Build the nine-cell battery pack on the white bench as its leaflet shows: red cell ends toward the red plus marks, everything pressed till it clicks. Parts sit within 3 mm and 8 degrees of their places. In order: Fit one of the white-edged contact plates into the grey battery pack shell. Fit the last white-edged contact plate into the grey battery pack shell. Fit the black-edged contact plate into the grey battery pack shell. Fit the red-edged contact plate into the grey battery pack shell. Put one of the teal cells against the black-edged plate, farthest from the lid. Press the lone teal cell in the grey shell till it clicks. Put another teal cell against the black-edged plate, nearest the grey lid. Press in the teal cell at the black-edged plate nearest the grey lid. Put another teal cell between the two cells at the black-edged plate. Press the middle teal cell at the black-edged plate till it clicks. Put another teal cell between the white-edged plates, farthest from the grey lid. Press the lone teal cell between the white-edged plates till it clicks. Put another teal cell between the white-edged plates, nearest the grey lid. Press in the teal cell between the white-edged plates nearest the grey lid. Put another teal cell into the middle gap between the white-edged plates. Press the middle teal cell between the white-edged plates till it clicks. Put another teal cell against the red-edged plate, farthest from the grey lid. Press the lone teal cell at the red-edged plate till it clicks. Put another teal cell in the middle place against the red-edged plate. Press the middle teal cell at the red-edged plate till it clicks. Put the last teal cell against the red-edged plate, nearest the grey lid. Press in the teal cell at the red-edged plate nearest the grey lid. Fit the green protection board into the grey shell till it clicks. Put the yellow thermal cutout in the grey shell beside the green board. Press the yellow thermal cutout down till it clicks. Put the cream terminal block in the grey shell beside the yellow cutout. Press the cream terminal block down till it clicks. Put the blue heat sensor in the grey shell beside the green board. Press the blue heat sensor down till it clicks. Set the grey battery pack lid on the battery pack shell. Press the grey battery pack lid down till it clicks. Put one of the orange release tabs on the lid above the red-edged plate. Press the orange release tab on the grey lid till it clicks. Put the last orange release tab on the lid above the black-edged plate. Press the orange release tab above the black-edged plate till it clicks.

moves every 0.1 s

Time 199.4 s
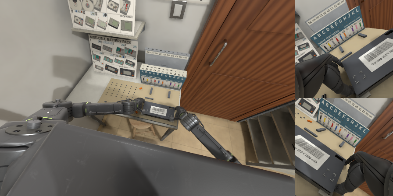C560 R546662310483598506526499597040t510504604i512576605m505537561r492534554l482533549e590613222 L490662325519598496474501403040t513497604i512425605m505463562r492466556l482467550e404597289 E512560

R500503499 L500506499
R501503499 L499506500i501500501
R502502499 L497507500t502496500
R504501499 L496507500
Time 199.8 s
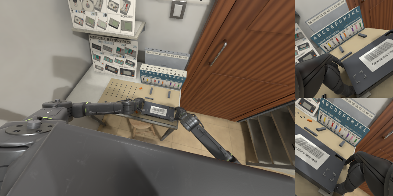C560 R546664310483598506525499597040t511504604i512576605m505537561r492534554l482533549e590613223 L490662325520598496474501404040t514497604i513425606m505463562r492466556l482467550e404597290 E512560

R505500499 L494507501
R507499498 L492506502
R509499498t500499500m500500501r500500501l500500501 L491505502t499496501
L492504501i499500499
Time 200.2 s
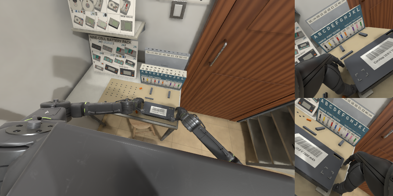C560 R548664309483598506525499597039t513504604i513576606m505537561r492534554l482533549e592612221 L488663326519598495474500403039t518496604i513425606m505463562r492466556l482467550e403596289 E512560

Lt496498501
Rt500499500 Lt497502500
Lt497503500
R500499499 Lt498503500
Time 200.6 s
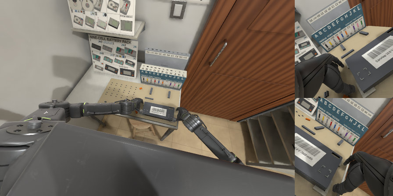C560 R549663309483598506525499597040t512503604i513576606m505537562r492534555l482533550e592612221 L487664326519598496474501403039t513495605i512425605m505463562r492466556l482467550e402596288 E512560

hold
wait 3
L501500499
hold
hold
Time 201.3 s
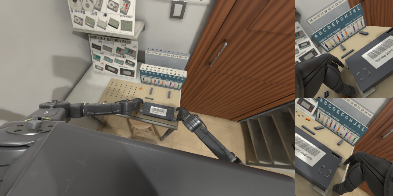C560 R549663309483598506525499597040t512503604i513576606m505537562r492534555l482533550e592612221 L487664326519598496474501403040t513497605i512425605m505463562r492466556l482467550e402596288 E512560

hold
R499491499499498500500t501502500i500498500 L501490499500502501500t500499500i500504500
R498484498498494499500t501508500i500492500 L502482498499506502500t500493500i500509500
R493483498495481495500t500504500i500497500 L506482495498519507500t500490500i500506500
R488489497492466491500t500505500i500496500m500500499r500500499l500500499 L511488491497533511500t500490500i500505500e504478527
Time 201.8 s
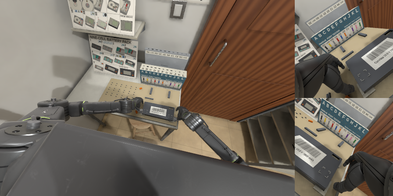C560 R549661309483598504522500598034t513508604i513571606m505537562r492534555l482533550e595610222 L487661325518598495471500404034t513493605i512431605m505463562r492466556l482467550e402594290 E512560

R484495497491455488500t499500500m500500501r500500501l501500500 L514494488498544516500t500501500i500503500
R484498496491451487500t500503500i500496500m500500501 L515497487499548517500t501498499i501509499m500500498r500500498l500500499
R486500495493458488500t500504500i500496500r500500501l500500501 L512499488500542515500t500498499i500502500m501500500r499500500l501500500
R490501495495468491500i500496500 L509500490501532511500i500502500m500500501
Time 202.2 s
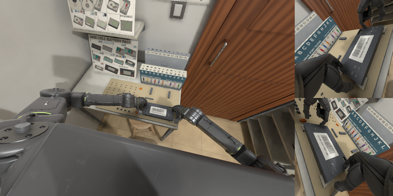C560 R544659307499599490473510596028t513511604i513567606m505537563r492534556l482533550e600605233 L491659321496599490430490429024t513487604i513438605m505463561r492466555l482467549e405588299 E512560

R493503496497480495500t500501500i500498500 L505502493501520506500t500492499i500506499m500500499r500500499l500499499
R496505497t500506499i500493499m500500498r500500498l500500499 L502505496t500499500i500499500m499500500r500500501l500500501
R498506499t500501500i500498500m500500499r500500499l501500500 L500507498r500500501l500500501
R500507499t500505499i500494499m500500499r500500499l500500499 L500507499m500500501r500500501
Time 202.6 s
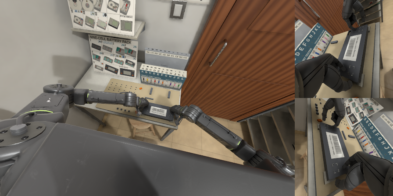C560 R543660307506599488458513590021t513515604i513562605m505537561r492534555l482533550e601604237 L492660320489599493419487442020t513484604i513439604m505463562r491466556l482467550e408587302 E512560

R500509499t500499500i500502500m500500501r500500501l500500501 L500508499i500496501
R500510498l500500501 L500509499i500495501
R501509498499500499500i500504501l501500500 L499509499499500501500
Ri500505502 Li500493502
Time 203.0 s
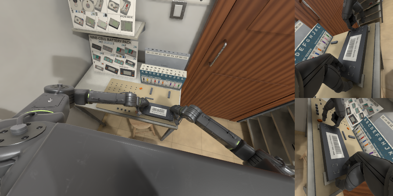C560 R543661308505599489457512590021t513515604i512561604m505537562r492534556l482533551e601604238 L492661321490599493419488443020t513485604i513441604m505463562r492466556l482467550e408587302 E512560

Ri500506502 Li500491502
Li500490502
Ri501507501 Li500489502
Ri501508501
R501507498 L499507499i500488502
R500501498 L499499499i500487502
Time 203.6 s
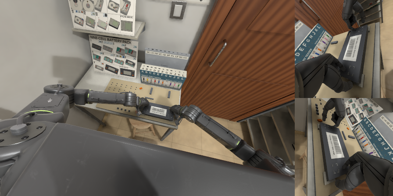C560 R543661308506599489457512590022t513515604i513562605m505537562r492534556l483533550e601604238 L492661321490599493419488443021t513485604i513440604m505463562r492466556l482467550e408587303 E512560

R495493499i500508502 L496491502499498501500i500486502
R478489502499501500500 L483483514500492500500i500486501
R458487505501502501500 L468479528502484498500i500489500e475481493
R437489508503503501500i500498500 L451482541504476496500i500504499e467478486
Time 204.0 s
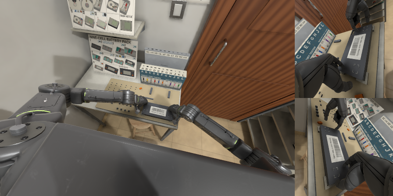C560 R537658308505599488458513590026t513515604i513569606m505537562r492534556l483533550e598606238 L488657323491599492423488437028t513485604i513426606m505463562r492466556l482467550e404584301 E512560

R423493508505504502500i500495499 L439489549506471495500i500509499
R415496510505504502500i500495499 L436495552506470495500i500509499
R413498511505504502500 L440498550507472496500
R412499512506504502500e428520524 L452500540506477497500
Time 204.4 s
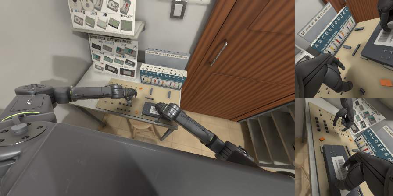C560 R514657311503600492462508592023t513514604i513564606m505537562r492534556l483533550e580615246 L471654340498600496445496417023t513485604i513435605m505463562r492466556l482467550e395579295 E512560

R413499511506503502500 L466501528505483498500
R419499510506503502500 L481501516
R427500508505503502500
R445504506504502502500 L497500502
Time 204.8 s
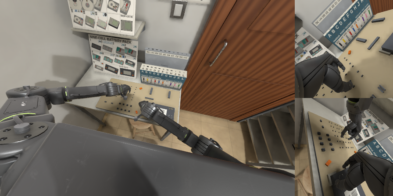C560 R491657315502600497464503593023t513514604i513564605m505537562r492534556l483533550e558619253 L462655347500600500457500410023t513485604i513436605m505463562r492466556l482467550e392578293 E512560

R464509503503502502500
R481509501
hold
R498503499
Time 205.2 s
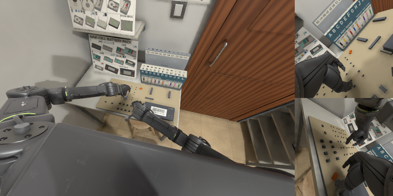C560 R478659317500600500466500594023t513514604i513564605m505537562r492534556l483533550e550619254 L462655347500600500458500409023t513485604i513436605m505463562r492466556l482467550e393578293 E512560

hold
hold
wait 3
R502500499 L501499498
hold
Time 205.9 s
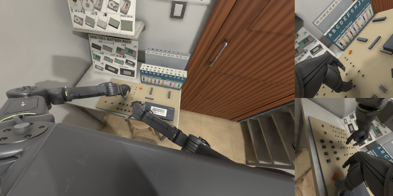C560 R478660317500600500466500594023t513514604i513564605m505537562r492534556l483533550e550619253 L462655347500600500458500409023t513485604i513436605m505463562r492466556l482467550e393578293 E512560

hold
L501499499
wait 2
R501511499t500504501i500494500
R501521499
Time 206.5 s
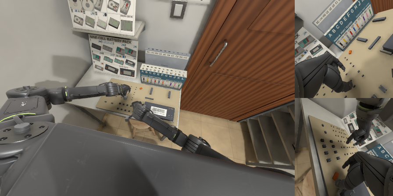C560 R478661317500600500466500594020t513516605i513561606m505537562r492534556l483533550e550619253 L462655347500600500458500409023t513485604i513436605m505463562r492466556l482467550e393578293 E512560

R501524498t500504500i500494500
R501520498t500505500i500494500
R501512499t500505500i500494500
R501506499t500505500i500494500
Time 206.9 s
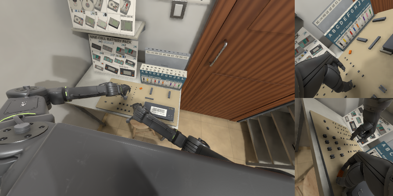C560 R478667317500600500466500594012t513521605i513555606m505537562r492534556l483533550e549620252 L462655347500600500458500409023t513485604i513436605m505463562r492466556l482467550e392578293 E512560

Rt500505500i501494500
Rt500506500i501493500
R501502499t500504499i501494498
R501502498t500508497i501490496m500500498r500500498l500500499
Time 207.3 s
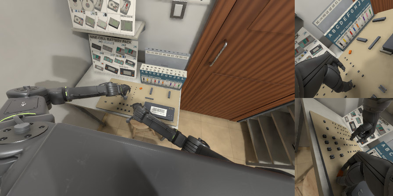C560 R478667317500600501467499594011t513522605i513553606m505537562r492534556l483533550e549620252 L462655347500600500458500409023t513485604i513436605m505463562r492466556l482467550e393578293 E512560

Rt501511497i502488496m500500497l500500498
R501500498i502490497r500500497 L501499499
Rm500500497l501500498
R501497498r500500498l501500498
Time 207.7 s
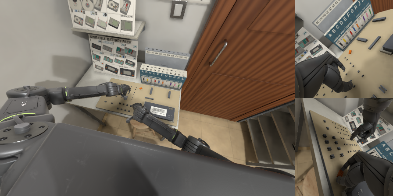C560 R479667317500600500467500594010t513522605i513552606m505537559r492534553l483533547e549620252 L462655347500600500458500409023t513485604i513436605m505463562r492466556l482467550e392578293 E512560

R501489498500499500500e504498505
R506478498500497500500i501490497m500500497r500500498l500500498
R525471495500489500500
R548470492500479500500r500500498l500500498
